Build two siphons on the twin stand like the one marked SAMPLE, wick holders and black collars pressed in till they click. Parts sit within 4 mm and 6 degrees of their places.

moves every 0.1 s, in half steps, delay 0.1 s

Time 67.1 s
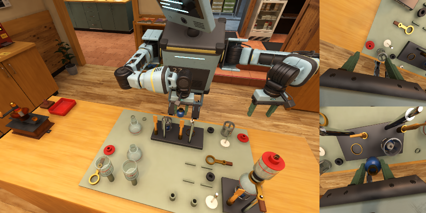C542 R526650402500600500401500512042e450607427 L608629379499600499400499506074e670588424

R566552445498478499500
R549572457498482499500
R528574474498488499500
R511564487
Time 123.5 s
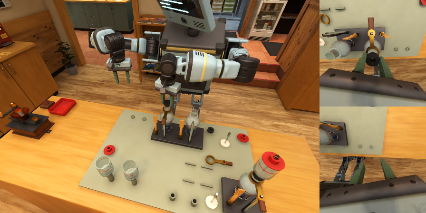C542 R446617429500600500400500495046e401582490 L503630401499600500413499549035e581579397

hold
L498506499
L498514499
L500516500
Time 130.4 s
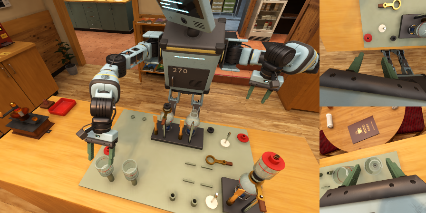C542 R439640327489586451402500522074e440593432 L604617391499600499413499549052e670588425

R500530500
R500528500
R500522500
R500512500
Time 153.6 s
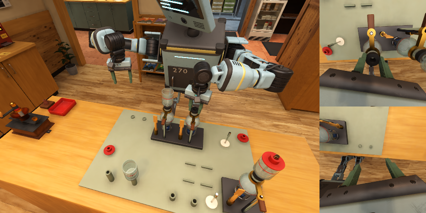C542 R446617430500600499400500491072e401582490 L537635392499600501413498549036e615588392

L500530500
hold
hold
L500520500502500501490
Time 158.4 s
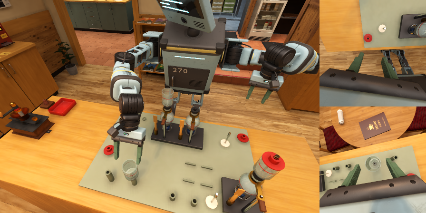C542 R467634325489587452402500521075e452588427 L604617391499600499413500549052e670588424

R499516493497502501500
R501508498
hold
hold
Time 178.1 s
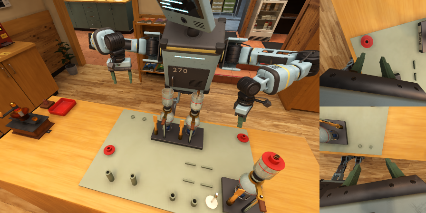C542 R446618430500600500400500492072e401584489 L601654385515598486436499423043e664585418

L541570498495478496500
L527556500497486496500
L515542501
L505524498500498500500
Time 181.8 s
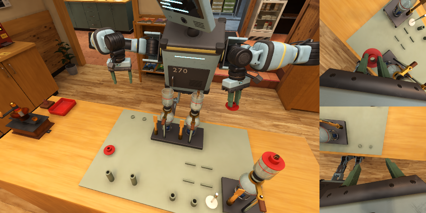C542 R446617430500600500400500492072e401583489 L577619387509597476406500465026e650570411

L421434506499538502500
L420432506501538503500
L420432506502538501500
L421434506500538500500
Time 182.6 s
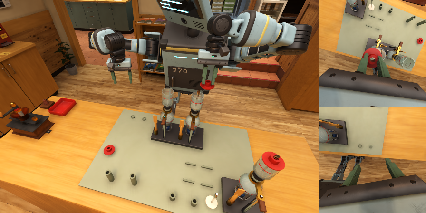C542 R446617430500600500400500492072e401583489 L545593391495597475401499516026e624555407

L469518500500508500500
L489526499
L500520500
hold
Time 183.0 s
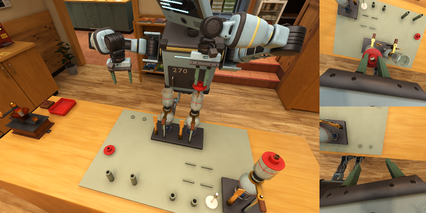C542 R446617430500600500400500492072e401583489 L537595391493597475403499525026e617555405

hold
hold
L500506500
L499514502498502499500
L499516502
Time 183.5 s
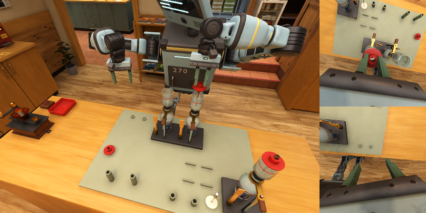C542 R446617430500600500400500492072e401583489 L537596391493597475403499524026e618556405

L500518500500500500500
L500524500
L500532500
L500536500
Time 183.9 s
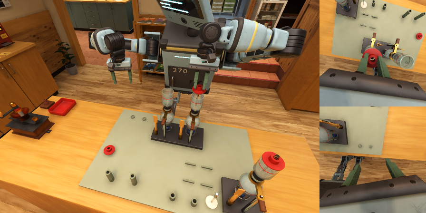C542 R446617430500600500400500492072e401583489 L537600392493597475403499525026e618558404

L501534498
L500524500
L500512500
hold
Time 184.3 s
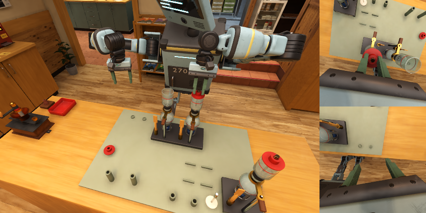C542 R446617430500600500400500492072e401583489 L537607391493597475403499525026e618561402

hold
L500502500500500500515
hold
hold
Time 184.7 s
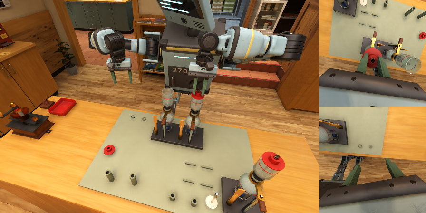C542 R446617430500600500400500492072e401583489 L537607392493597475403499525034e618561402

hold
L500488500e499488506
L500470500
L500452491
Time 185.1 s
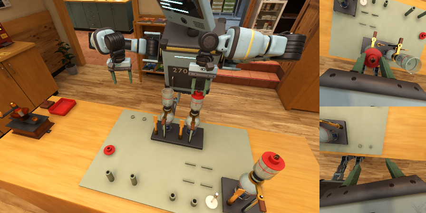C542 R446617430500600500400500492072e401583489 L537606391493597475403499525041e618560402

L503440475497498501500
L507454448495496502500
L510496420493494501500
L513536404493492501489e502526486
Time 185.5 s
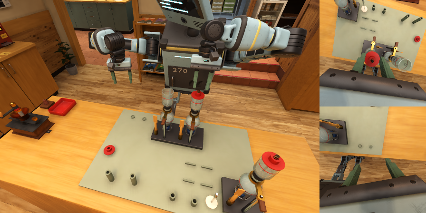C542 R446617430500600500400500492072e401583489 L537596386492596473403499524041e618557404

L514554402493490501500e505530485
L511558408492492503500
L510560410490492502500
L512562410490492502500
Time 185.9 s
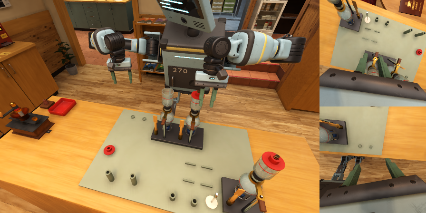C542 R446617430500600500400500492072e401583489 L540605366493594468402499518030e619563401

L510562410491492500500
L511562408491492500500
L510562410490492502500
L512562410490492502500
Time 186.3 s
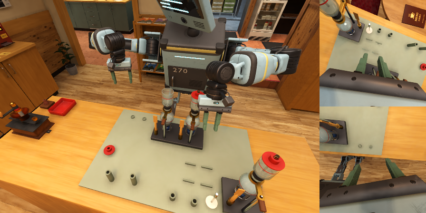C542 R446617430500600500400500492072e401583489 L542618346495592462401499512030e616572397

L512560410491492500500
L511560412491492500500
L510562410491492500500
L509564411490492502500
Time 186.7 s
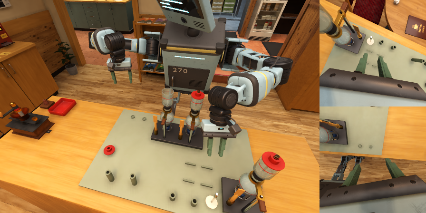C542 R446617430500600500400500492072e401583489 L544631327497590456400499505030e611581393

L510566416490492502500
L507564430493494501500
L506558447496496500500
L503548466496498500500
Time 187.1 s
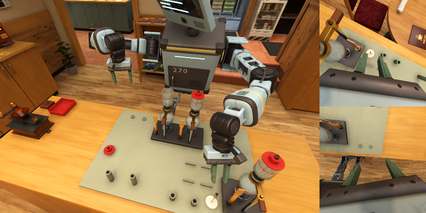C542 R446617430500600500400500492072e401583489 L547645309499587451400499500030e601592391

L501536480
L500524491
L499510497
L497504501
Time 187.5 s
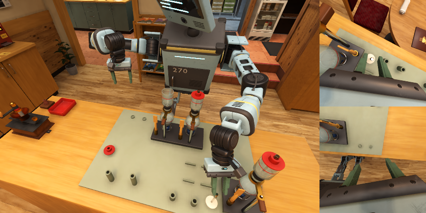C542 R446617430500600500400500492072e401583489 L547654304499587450400499499030e596598391

hold
hold
hold
L498508499
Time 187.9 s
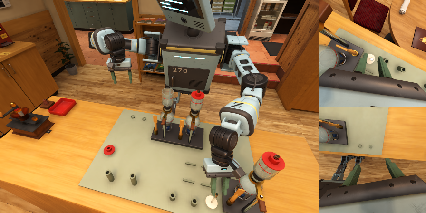C542 R446617430500600500400500492072e401583489 L547654304499586450400499499030e596598391

L499518497
L499526497
L501526498
L502528501
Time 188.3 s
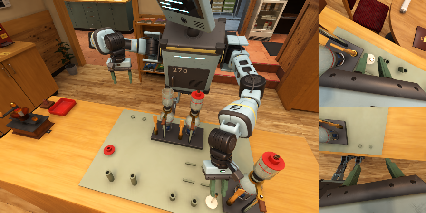C542 R446617430500600500400500492072e401583489 L547657304499586450400499499030e595600392

L502526501
L500518500
L500510500
L500504500
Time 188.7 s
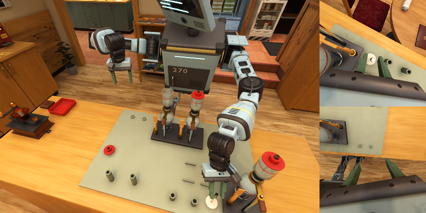C542 R446617430500600500400500492072e401583489 L547663304499586450400498499030e594603392

L500502500
L500502500500500500470
hold
L500500500
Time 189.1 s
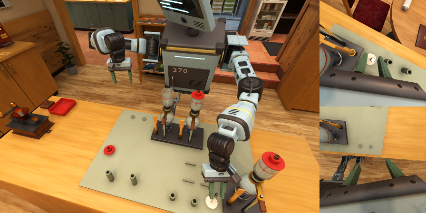C542 R446617430500600500400500492072e401583489 L547663304499586450400499499023e594603392

hold
hold
hold
L500496500
L500480500
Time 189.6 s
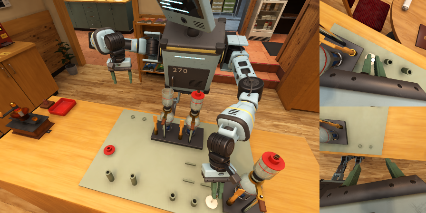C542 R446617430500600500400500492072e401583489 L547663304499586450400499499010e594603392

L499458502
L497432507500504500500
L493416514500510500500
L486406529500514500500e533438500
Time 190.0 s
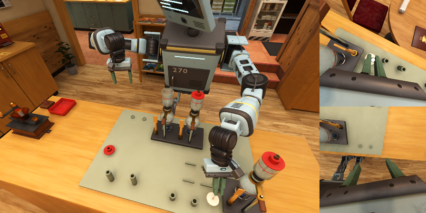C542 R446617430500600500400500492072e401583489 L546653305498586449400499501010e596598391

L479408543500518500500
L470414559500520500500
L464422569502524501500
L461432577503526499500
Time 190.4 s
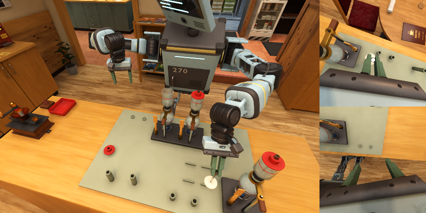C542 R446617430500600500400500492072e401583489 L541633315491586450401499515010e605586392

L460438583501526498500
L459442585500526500500
L457442584502528501500
L456442586502528501500
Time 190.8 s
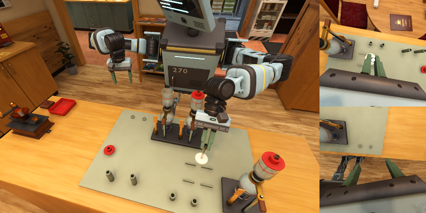C542 R446617430500600500400500492072e401583489 L533620333482586452406499534010e611577394

L456442586500526500500
L458442586500526500500
L458444586500528500500e498462514
L457442588502528501500
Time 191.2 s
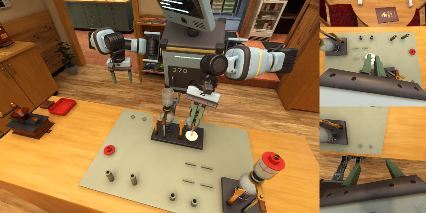C542 R446617430500600500400500492072e401583489 L524607352473586457415499552010e613570397

L456442587502528501500
L456442586500528500500
L458442586500528500500
L458442586500526500500
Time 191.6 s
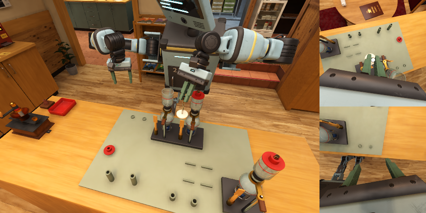C542 R446617430500600500400500492072e401583489 L515595371465586463427499569010e611563400

L460444587500526500500
L457448588500528500500
L459456585500526500500
L465480572502520501500e476480513
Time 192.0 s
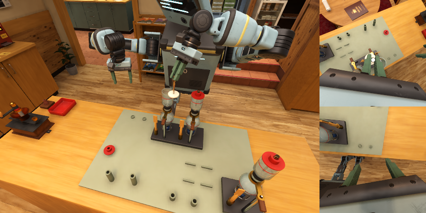C542 R446617430500600500400500492072e401583489 L507583390458586471442500582010e606557403

L476506555502512501500
L488524530500506500500
L495528511
L498520499
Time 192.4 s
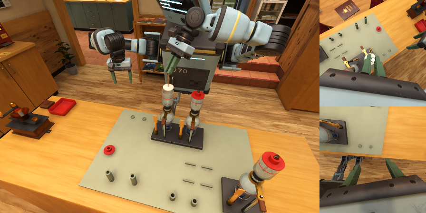C542 R446617430500600500400500492072e401583489 L502585400456586475449500586010e602554404

hold
hold
hold
L500506500
L500512500
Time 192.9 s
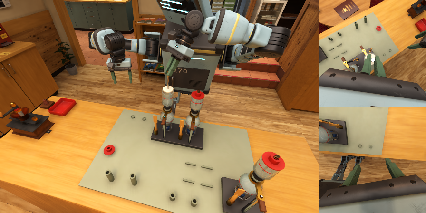C542 R446617430500600500400500492072e401583489 L502586400456586475449499586010e602555404

L500516500
L500518500
L500530500
L500544500
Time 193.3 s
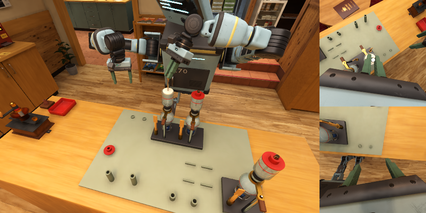C542 R446617430500600500400500492072e401583489 L502590400456586475449499586010e602557403

L500550500
L500550500
L500550500
L500546500
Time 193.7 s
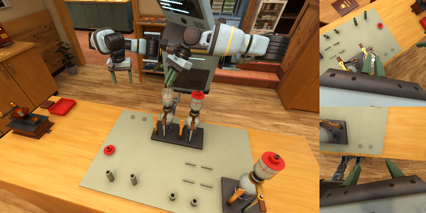C542 R446617430500600500400500492072e401583489 L502601400456586475449499586010e603561400

L500532500
L500514500
hold
hold
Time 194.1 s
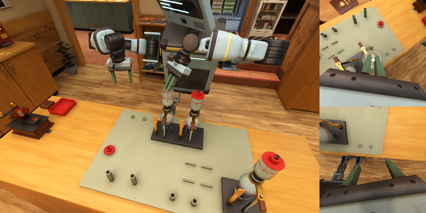C542 R446617430500600500400500492072e401583489 L502606400456586475449499586010e603564399

L500502500500500500516
hold
hold
hold
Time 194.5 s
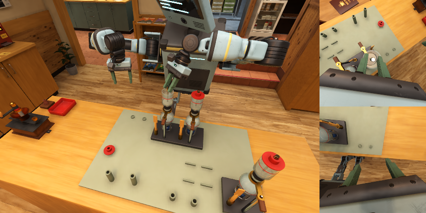C542 R446617430500600500400500492072e401583489 L502606400456586475449499586026e603564399

R497496492500500500493 L500488500
R494492480498502499500 L500470500e500482509
R490502462496506500493 L504446500e504470515
R485524444496512500493 L514428498501498498500
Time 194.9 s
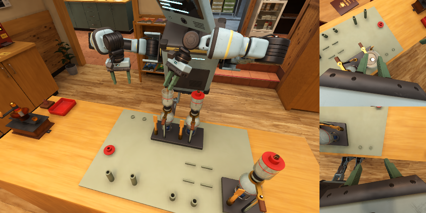C542 R445616427500600499400500493064e401583488 L502602400456586475449499586026e603562400

R480546431493516501500 L540428495504494495500
R479560423491520500493 L574444494507490490500
R478564421488522501500 L602464491508486488500
R479566419488522501492 L614482493509486486500
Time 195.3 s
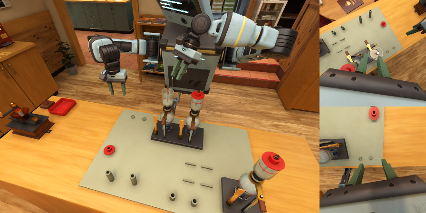C542 R441627412500600494400500505051e402585482 L514589399461589475445499583026e608557403

R478566421488520501500 L617496492511484486500e580502514
R478568421490520502500 L615500491511484486500e580504519
R476568422489522504500 L615502491511484486500e581508521
R477568422489522504500 L615504491511484486500e576514521
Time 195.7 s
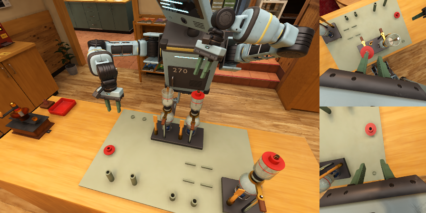C542 R437639397498599488402500519043e405589473 L535587397471593478436499577026e626557406

R478566421488520503500 L617502492512484488500e575520523
R477568422489520504500 L617504492512484488500e574522527
R477568424489520504500 L615504491513484486500e569526527
R478572430489520504500 L614502493513486486500e565524531
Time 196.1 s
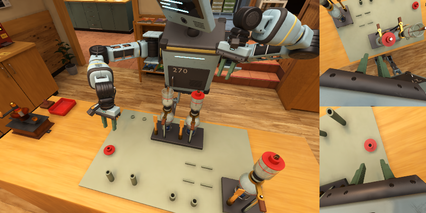C542 R432654380493598481406500533043e409594463 L560588395482597483428499569026e643561411

R481570442492518503500 L614504493514484489500e562528532
R488558456495512502500 L614504493514484489500e561530534
R492546471495508502500 L612518494514484489500e555532533
R496538485 L605536495514486489500
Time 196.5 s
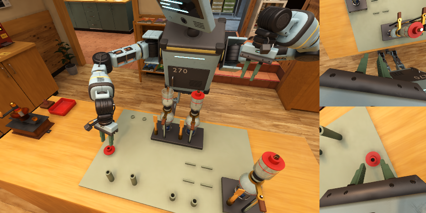C542 R428669367489597477411500545043e415600454 L588588393493599492419499559026e656567418

R498524495 L582550495511488492500
R499510497 L553558497507492495500
L530554499504496495500
R500500500 L512544499
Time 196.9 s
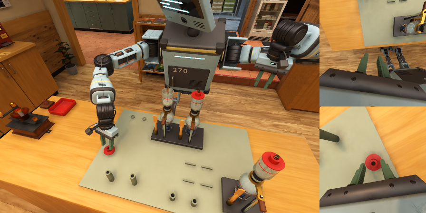C542 R428673366488596476411500546043e416603452 L603599391498600499415499553026e666576424

L503528499501498498500
L500512500
hold
hold
